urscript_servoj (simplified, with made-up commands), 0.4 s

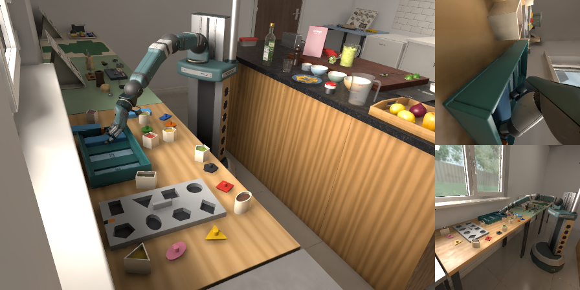R joints -7 75 44 5 -59, 901 83 29, 56 -45 -70, 64 77 1, 30, tips 15 16 124, 15 78 126, 6 45 63. Torso joints 635. Base. Camera 1701 980 643, -79 -39 -48, -47 88 5
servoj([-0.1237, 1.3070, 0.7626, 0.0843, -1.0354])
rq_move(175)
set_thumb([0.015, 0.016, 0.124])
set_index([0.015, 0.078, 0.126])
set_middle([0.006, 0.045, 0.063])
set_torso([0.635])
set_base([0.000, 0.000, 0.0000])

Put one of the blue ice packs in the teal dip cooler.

rq_move(151)
set_thumb([0.015, 0.009, 0.125])
set_index([0.015, 0.084, 0.126])
set_middle([0.006, 0.044, 0.065])
set_base([0.000, 0.000, 0.0002])
